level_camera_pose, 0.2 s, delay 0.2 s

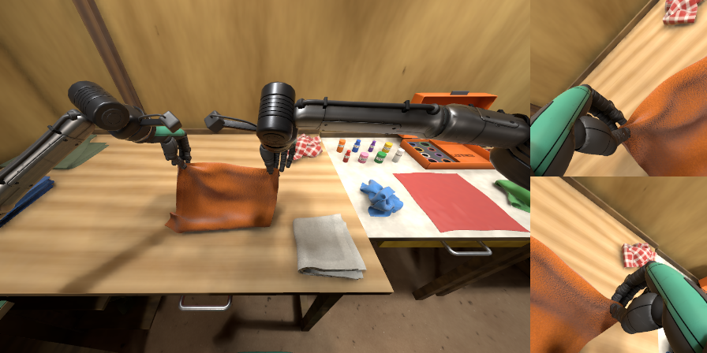R 15 289 354, 1 100 3, 13 -4 99, 1, tips 16 44 122, 19 60 125, 4 60 125, -13 55 122, -28 57 109. L -225 293 386, 0 100 2, -19 2 -98, 0, tips 19 -42 123, 21 -59 127, 3 -52 124, -13 -47 122, -28 -50 109. Base. Head 0 32. Camera 1261, 0 66 75, 100 0 0
R504572339501600503513496599001t500500500i500500500m500500500r500500500l500500500 L444573346500600502481502402000t500500500i500500500m500500500r500500500l500500500 B500500500 E500500

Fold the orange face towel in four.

R502566336500600506508494600000t503525487i501481492m500492496 L443567343501600505481505402000t501469484i499526489m501507496
